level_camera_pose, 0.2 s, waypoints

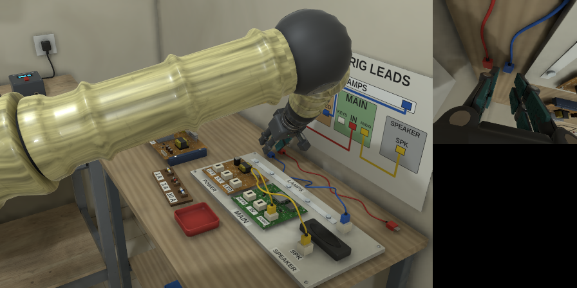R 157 598 1118, -25 77 59, -91 1 -40, 31. Base. Camera 645, 0 47 88, 100 1 0
R539650529475577559409501460031 B500500500

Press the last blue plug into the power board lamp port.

R539653530474577559409501459031
